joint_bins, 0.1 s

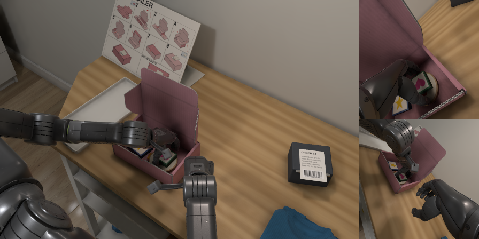R joints 34 75 -44 123 72 -42 2, 409 -243 151, 13 11 -98, 73 66 17, 37, tips 15 21 124, 21 72 125, 4 73 126, -13 73 122, -27 75 109. L joints 41 0 -60 84 2 -87 63, 488 -63 32, 0 0 -100, -100 -6 0, 82, tips 15 2 125, 21 -95 125, 4 -95 125, -13 -95 122, -28 -96 107. Torso joints 333. Base. Camera -38 -626 1047, 49 46 -74, 68 -73 -1

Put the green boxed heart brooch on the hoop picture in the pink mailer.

128 128 128 128 128 128 128 98 128 128 128 128 128 128 128 128 128 128 128 128 128 128 128 130 129 130 134 130 121 126 215 128 128 128 128 128 128 128 128 128 128 128 128 128 128 128 128 128 128 128
